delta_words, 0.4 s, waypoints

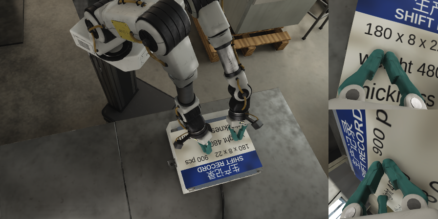R 195 772 203, 45 76 -46, -53 65 55, 0. L 317 773 254, 16 79 -60, -97 0 -25, 0. Camera 889, 4 90 42, 100 -5 0

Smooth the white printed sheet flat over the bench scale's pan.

R left 53 down 1 near 23 tipaway 0 L down 3 away 1 tipaway 0
